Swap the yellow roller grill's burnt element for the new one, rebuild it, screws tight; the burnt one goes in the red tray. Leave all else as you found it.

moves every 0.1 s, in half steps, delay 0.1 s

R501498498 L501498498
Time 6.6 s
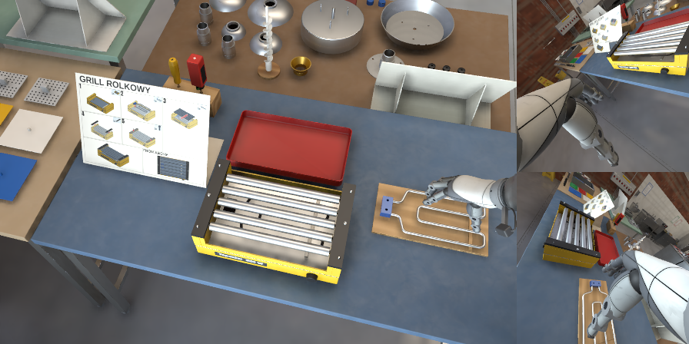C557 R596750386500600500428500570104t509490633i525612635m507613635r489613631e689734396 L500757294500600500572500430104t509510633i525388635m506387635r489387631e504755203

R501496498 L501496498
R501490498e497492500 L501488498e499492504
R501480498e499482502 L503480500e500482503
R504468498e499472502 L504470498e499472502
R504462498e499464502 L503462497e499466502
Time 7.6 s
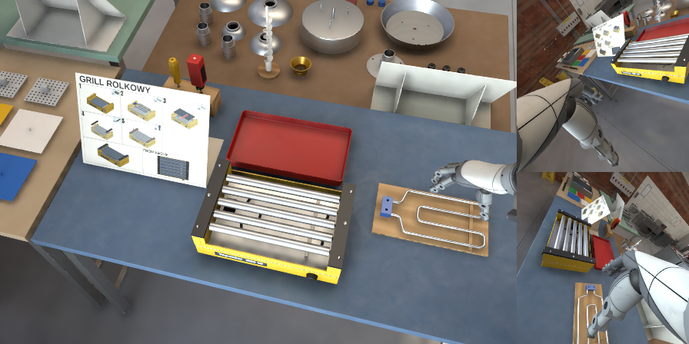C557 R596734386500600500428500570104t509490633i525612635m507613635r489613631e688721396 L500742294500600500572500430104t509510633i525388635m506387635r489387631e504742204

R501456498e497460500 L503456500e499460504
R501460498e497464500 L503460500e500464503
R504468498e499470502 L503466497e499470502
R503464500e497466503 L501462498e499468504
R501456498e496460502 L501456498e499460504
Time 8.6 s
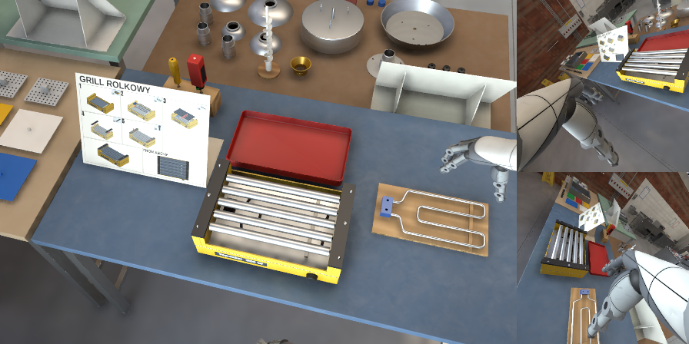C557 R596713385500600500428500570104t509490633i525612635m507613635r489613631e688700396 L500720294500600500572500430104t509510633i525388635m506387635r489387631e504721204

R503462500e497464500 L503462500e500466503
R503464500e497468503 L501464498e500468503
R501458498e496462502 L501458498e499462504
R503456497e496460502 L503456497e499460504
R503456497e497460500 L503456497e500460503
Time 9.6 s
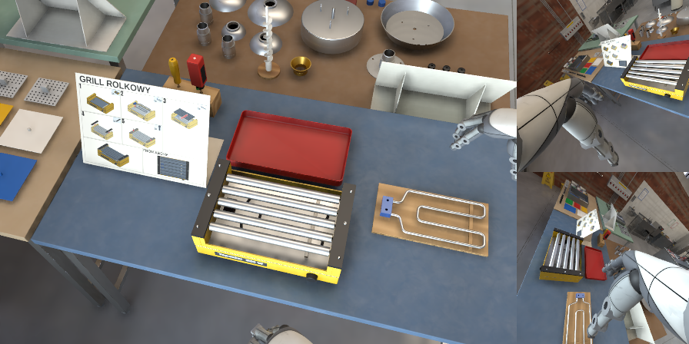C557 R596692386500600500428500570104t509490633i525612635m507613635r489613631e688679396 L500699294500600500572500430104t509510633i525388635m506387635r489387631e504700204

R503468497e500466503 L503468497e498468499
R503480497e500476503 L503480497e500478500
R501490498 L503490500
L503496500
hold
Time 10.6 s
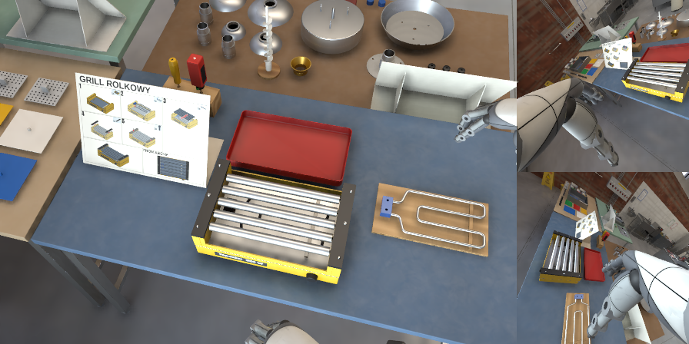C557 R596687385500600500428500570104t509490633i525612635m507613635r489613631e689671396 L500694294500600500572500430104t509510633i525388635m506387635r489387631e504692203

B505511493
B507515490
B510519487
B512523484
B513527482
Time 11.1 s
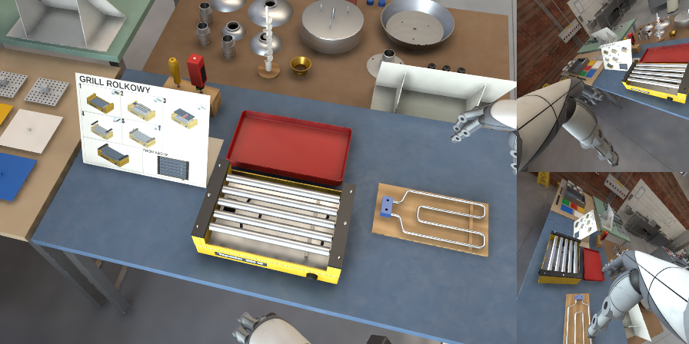C557 R593687385500600500431500572104t509490633i525612635m507613635r489613631e686671393 L494694297500600500569500428104t509510633i525388635m506387635r489387631e496692206

B515531479
B517535476
B519539473
B521542472
B522545470
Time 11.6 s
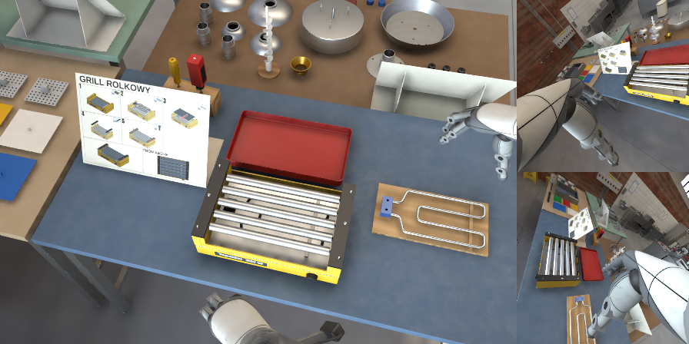C557 R586687383500600500437500578104t509490633i525612635m507613635r489613631e680671384 L479694305500600500563500422104t509510633i525388635m506387635r489387631e475692213

B524548467
B526551465
B527554463
B528556461
B530558460
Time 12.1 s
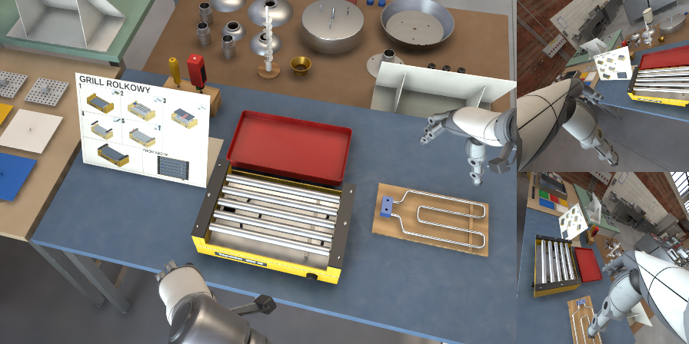C557 R575687382500600500448500585104t509490633i525612635m507613635r489613631e669671371 L459694318500600500552500415104t509510633i525388635m506387635r489387631e444692227

B531560459
B532562457
R501498498 B533564456
B533565455
B534566454
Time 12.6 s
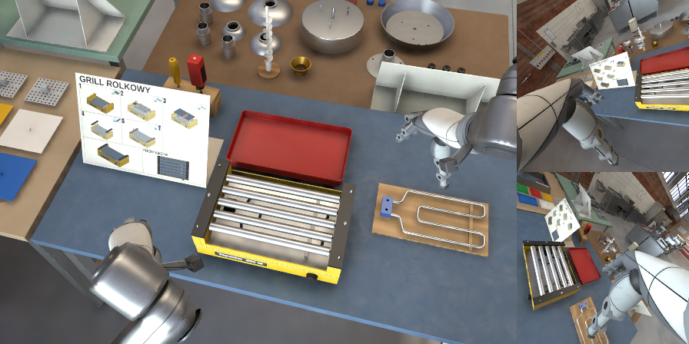C557 R562687383500600500462500593104t509490633i525612635m507613635r489613631e653671357 L437694338500600500538500407104t509510633i525388635m506387635r489387631e408692250

B535567454
B535568454
B535568453
B535568453
B535567454
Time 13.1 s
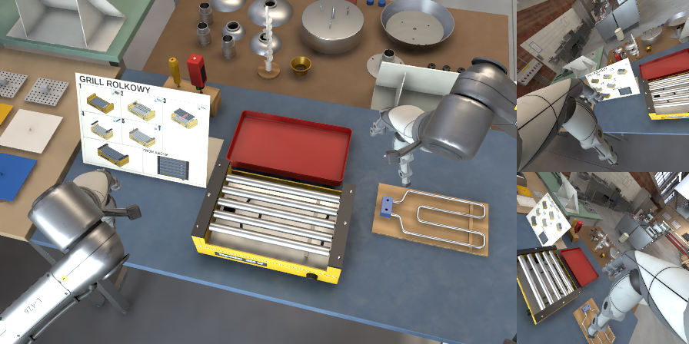C557 R547687386500600500479500598104t509490633i525612635m507613635r489613631e632671344 L416694363500600500521500402104t509510633i525388635m506387635r489387631e373692281

B535567454
B534567454
B534566454
B533564456
B532563457
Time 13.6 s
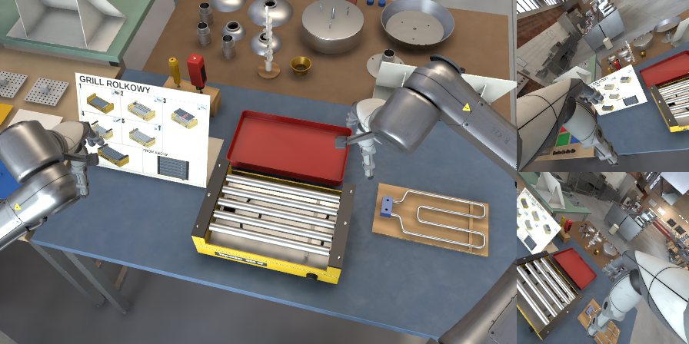C557 R534687391500600500496500600104t509490633i525612635m507613635r489613631e611671336 L401694391500600500504500400104t509510633i525388635m506387635r489387631e344692318

B531561458
B531559459
B530557461
B528555463
B526553464
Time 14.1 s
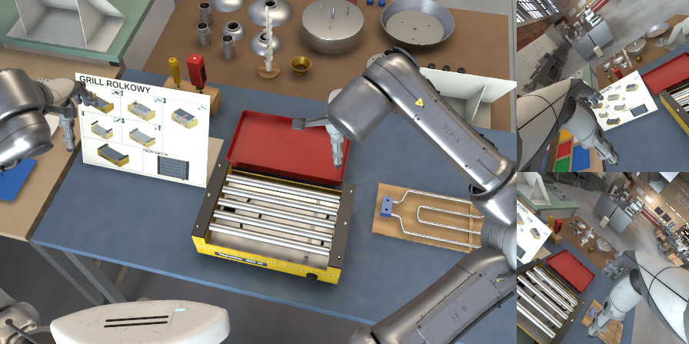C557 R522687398500600500511500599104t509490633i525612635m507613635r489613631e590671331 L391694418500600500489500401104t509510633i525388635m506387635r489387631e324692355

B524549466
B523546468
B522543470
B520540473
B518536475
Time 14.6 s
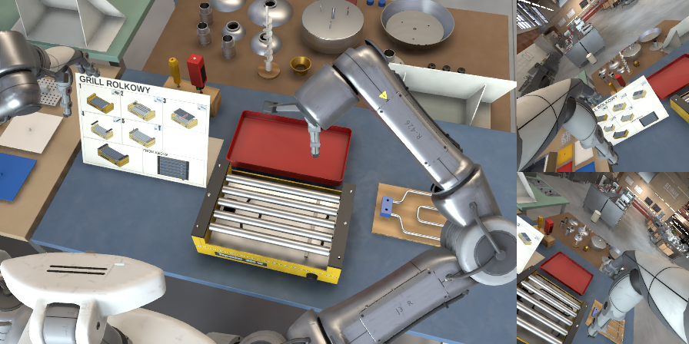C557 R515687404500600500523500597104t509490633i525612635m507613635r489613631e573671330 L387694440500600500477500403104t509510633i525388635m506387635r489387631e312692387

B516533477
B514529480
B512525483
B510521486
B508517489
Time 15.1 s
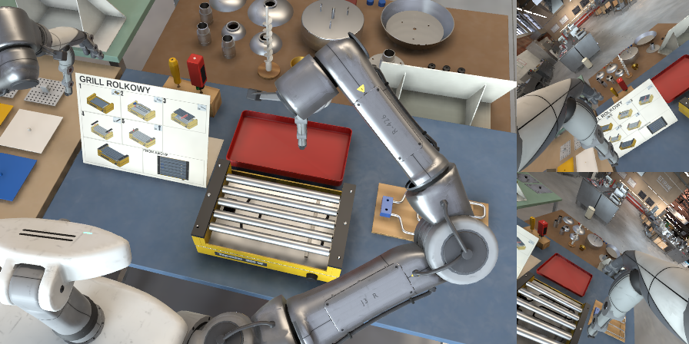C557 R510687409500600500530500595104t509490633i525612635m507613635r489613631e562671330 L386694454500600500470500405104t509510633i525388635m506387635r489387631e307692408

B506513491
B504509494
B502505497
hold
hold
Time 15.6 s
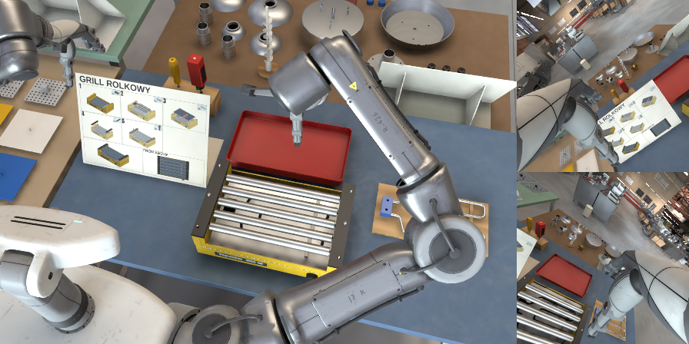C557 R508687410500600500533500595104t509490633i525612635m507613635r489613631e558671331 L385694459500600500467500406104t509510633i525388635m506387635r489387631e305692416

hold
hold
hold
hold
hold
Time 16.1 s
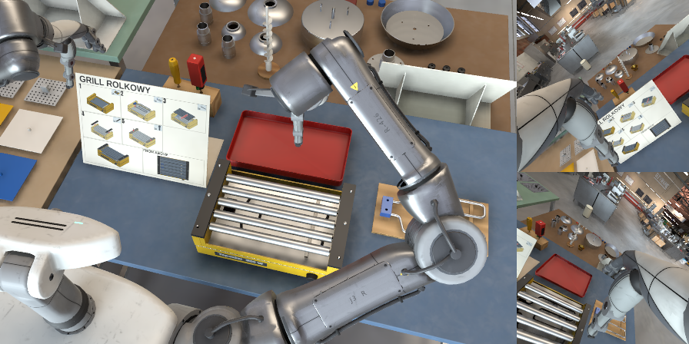C557 R509687410500600500533500595104t509490633i525612635m507613635r489613631e558671331 L386694459500600500467500405104t509510633i525388635m506387635r489387631e305692416

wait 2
Lr500503500
Lr499526500
Li501500500r499558482
Lr500562454
Lr501537446
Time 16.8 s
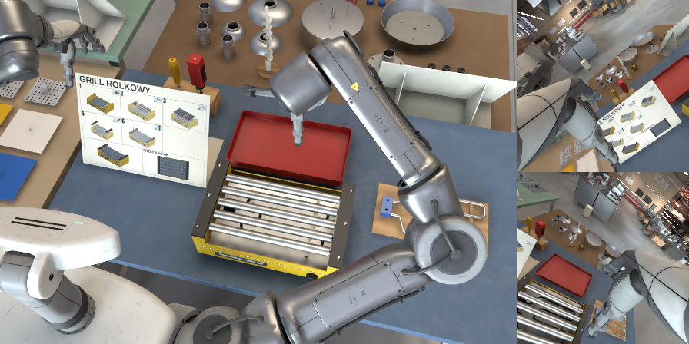C557 R509687410500600500533500595104t509490633i525612635m507613635r489613631e558671331 L386694459500600500467500405104t509510633i525388635m506387635r487418629e305692416

Lr502512464
Lr501502487
Lr501500494
B500501498
B497507489
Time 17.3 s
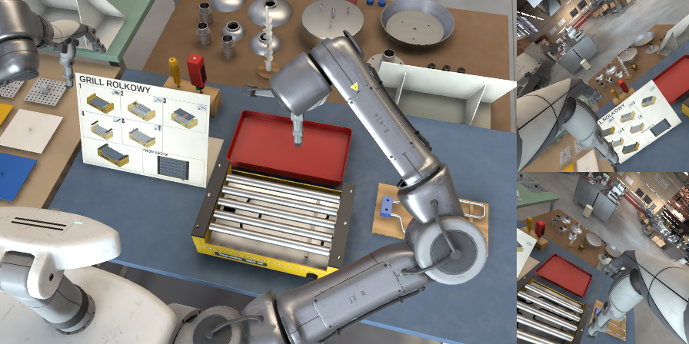C557 R509687410500600500533500595104t509490633i525612635m507613635r489613631e558671331 L386694459500600500467500405104t509510633i526388635m506387635r489457575e305692416

Lr500500499 B491517473
B486528457
B483537445
B482542437
B481542435
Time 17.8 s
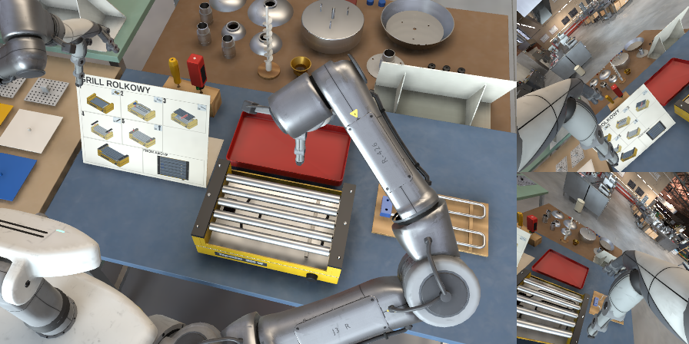C557 R510687396500600500544500590104t509490633i525612635m507613635r489613631e549671312 L393694459500600500456500410104t509510633i526388635m506387635r490456572e307692426

B483539440
B485532450
B490522465
B495511483
hold
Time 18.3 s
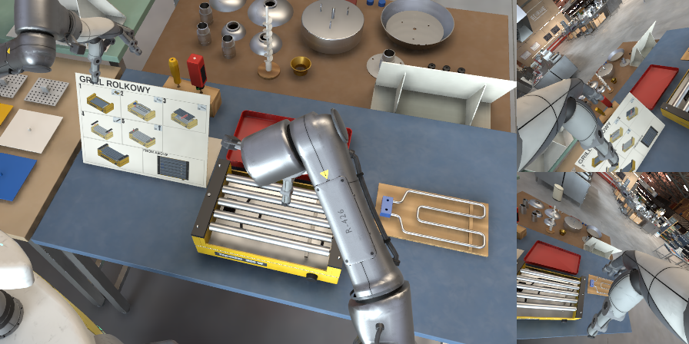C557 R506686374500600500560500580104t509490633i525612635m507613635r489613631e528671283 L404694459500600500440500420104t509510633i526388635m506387635r490456572e315693443

hold
hold
hold
hold
hold
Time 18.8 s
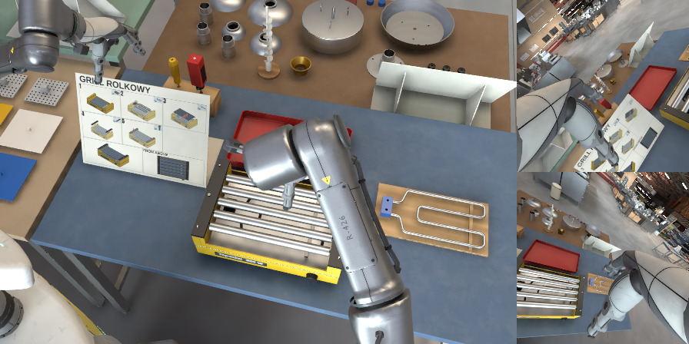C557 R507687373500600500561500579104t509490633i525612635m507613635r489613631e528671282 L405694458500600500439500421104t509510633i526388635m506387635r490456572e315692444

hold
hold
hold
L502506507t500497501i500502501m500501500e494494498
L506516521500498500500t501494501i500505501m500505500e493488496
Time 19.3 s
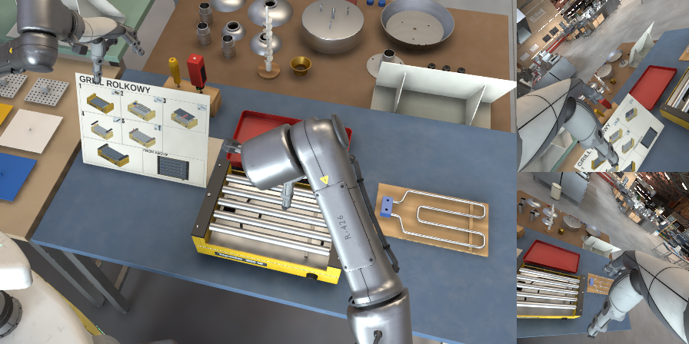C557 R506687373500600500561500579104t509490633i525612635m507613635r489613631e528671282 L405694459500600500439500421104t509510633i526388635m506387635r490456572e315692444

L511530542500494500500t501491501i500508501m500508500e502504501
L519546564501492498500t502490500i500508499m500510500
L527562582501490498500t502491499i500503498m500510500
L531570593501488498500t501491500i500502498m500510500
L531572596501488498500t501496500i500503499m500505500
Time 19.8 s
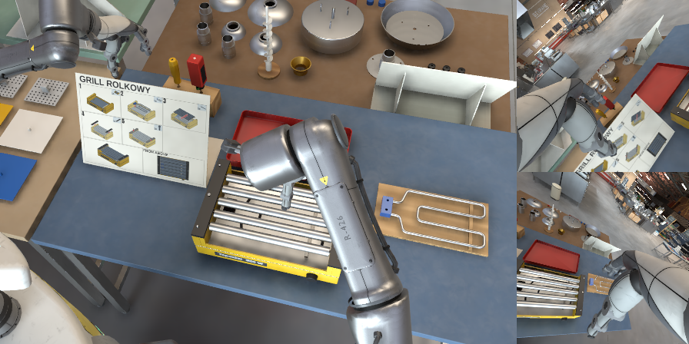C557 R506687373500600500561500579104t509490633i525612635m507613635r489613631e528671282 L409704472500600499443499418082t511497634i525400636m506399635r490456572e316695444

L529572597503488500500t501496500i500504500m500505500
L529572594503488500500i500504500m500504500e555552510
L531574596503488500500i500505500
L531574596504488498500i500500499m501500500
L531572596504488498500t500494500i500502500m500503500r500500499
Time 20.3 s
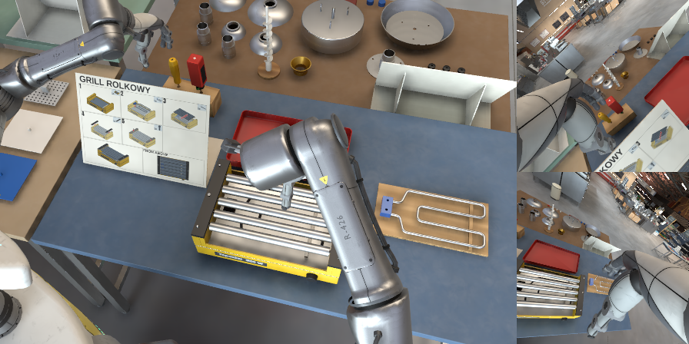C557 R506687373500600500561500579104t509490633i525612635m507613635r489613631e528671282 L417724499499600498452498412069t512491634i525405636m506407635r490456572e328707447

L531572596504488498500t500499500i500502500m500501500r499500500
L531570596504488498500t500501500
L529564586504488498500m500499500
L525554572506490500500r501500500
L515538550506492500500r501500500
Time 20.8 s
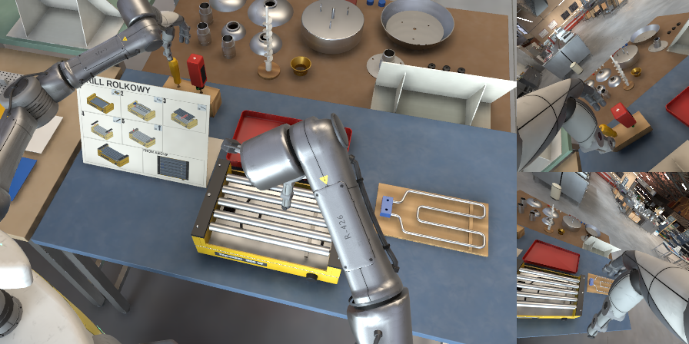C557 R506687373500600500561500579104t509490633i525612635m507613635r489613631e528671282 L426743525500600498462498408066t512490634i525408635m507409635r489456571e348713448

L508522531
L502508513
L499502502503498500500
hold
L500498497
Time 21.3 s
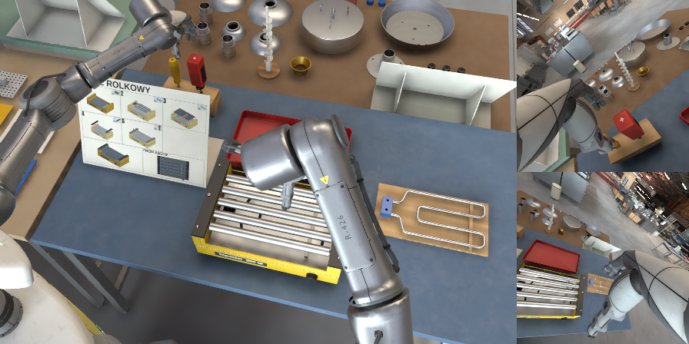C557 R506687373500600500561500579104t509490633i525612635m507613635r489613631e528671282 L428749533500600500465500406066t512490634i525408635m507408635r490456571e357714447

hold
hold
hold
hold
L495496496
L495496493
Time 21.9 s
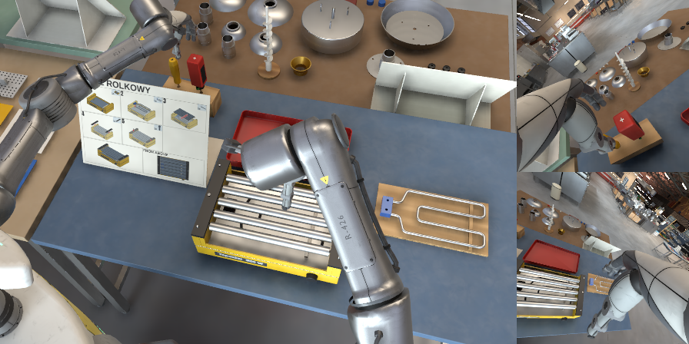C557 R506687373500600500561500579104t509490633i525612635m507613635r489613631e528671282 L428749533500600500466500406066t512490634i525408635m507408635r490456571e357714447

L497496495
hold
hold
L507506495
L517514493
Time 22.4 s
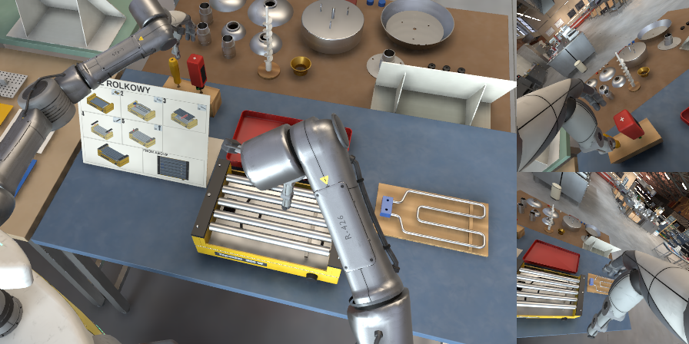C557 R506687373500600500561500579104t509490633i525612635m507613635r489613631e528671282 L428749532500600500466500406066t512490634i525408635m507408635r490456571e356714447

L523528491500502500500
L526540491t500498500i500502500m500502500
L517548493t501495500i500505500m500505500
L504550495500500500500t501490500r500500499
L497552497t500499500i500501500m500501500r500501500e511520494
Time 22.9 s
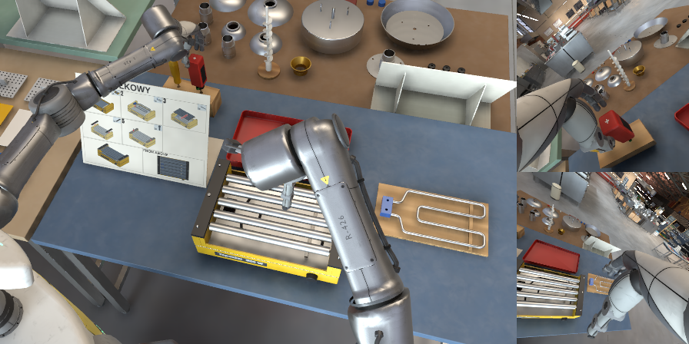C557 R507687373500600500561500579104t509490633i525612635m507613635r489613631e528671282 L434759531500600500465500406060t512487634i525411635m507411635r490456571e361718445

L497548497t500499500i500501500m500501500
L498540496t500502500
L498530496
L498514496r500499500
L497502497
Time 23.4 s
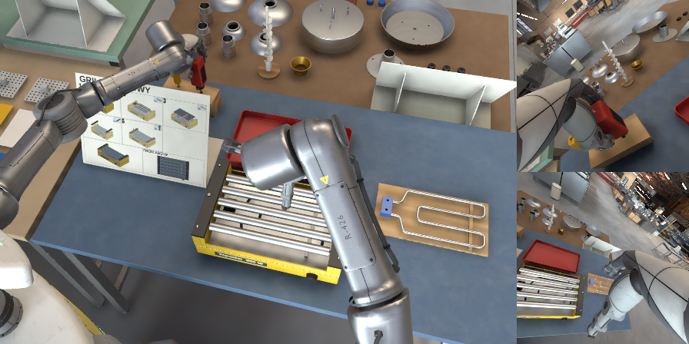C557 R506687373500600500561500579104t509490633i525612635m507613635r489613631e527671282 L434770531500600500465500406056t513485634i525413635m507413635r490457571e361724444

L497498497
Lt500498500i500502500m500502500
Lt501495500i500505500m500505500
Lt501492500i500508500m500508500
Lt502490500i500510500m500510500
Lt502490500i500511500m500511500
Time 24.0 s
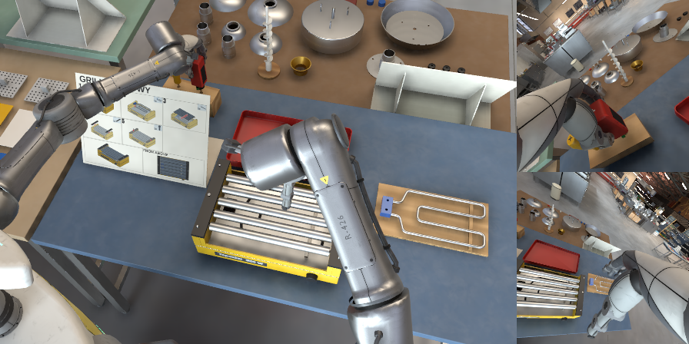C557 R506687373500600500561500579104t509490633i525612635m507613635r489613631e528671282 L434770531500600500465500406047t513481634i525418635m507418635r490456571e361724444

Lt500499500i500505500m500501500
Lt501488498i499504499m500505498r500500499
Lt502472492i499510497m500511495r500500497
Lt504461486i498516495m499517493
Lt504464487i498517495r500500497
